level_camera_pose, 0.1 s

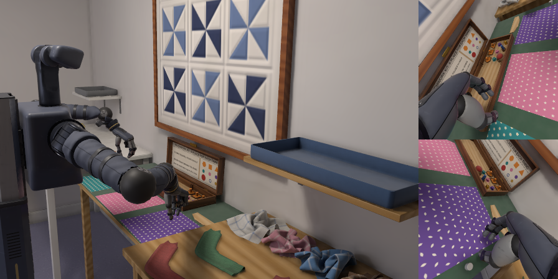R -127 615 1394, 0 100 0, 31 0 95, 26, tips 15 27 125, 24 67 125, 6 67 125, -10 40 66, -21 39 60. L -408 527 1900, 0 100 0, -98 0 21, 29, tips 14 -25 125, 24 -69 125, 7 -69 125, -10 -40 66, -21 -39 60. Base. Camera 705, 0 23 97, 100 -1 0
R468654599500600500531500595026t500500500i500500500m500500500r500500500l500500500 L398632725500600500402500521029t500500500i500500500m500500500r500500500l500500500 B500500500

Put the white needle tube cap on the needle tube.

R468659592500600500530500595025l499500499
